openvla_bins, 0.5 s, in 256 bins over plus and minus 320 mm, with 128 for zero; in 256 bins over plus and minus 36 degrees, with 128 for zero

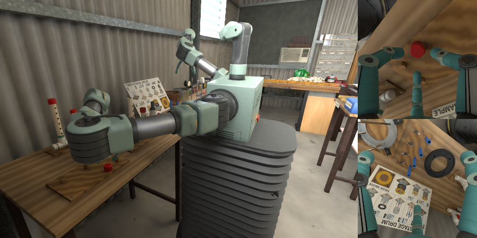R 65 -342 1297, 0 94 35, -49 31 -82, 142, tips 0 -82 147, 71 41 147, -71 41 147. L -298 155 736, 1 94 35, -66 27 -70, 51, tips 0 33 146, 29 -17 146, -29 -17 146. Base. Camera 482, 0 -94 -35

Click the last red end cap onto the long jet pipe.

128 128 128 128 128 128 255 128 128 128 128 128 128 128 128 128 128 130 129 128 128 128 91 128 128 128 128 128 128 128 128 128 128 128 128
